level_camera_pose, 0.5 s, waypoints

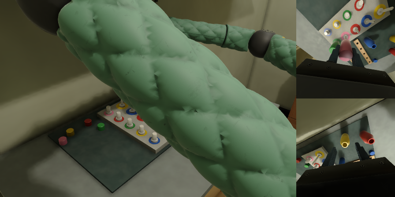R -8 472 1064, 0 100 -1, 81 0 59, 58. L 33 426 777, 0 100 0, 3 0 100, 36. Base. Camera 610, 1 51 86, 100 -1 0
R498618516500600499581500559058 L508606444500600500503500600036 B500500500

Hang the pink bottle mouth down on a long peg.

R498619515500600500581500559058 L508607444500600500503500600033
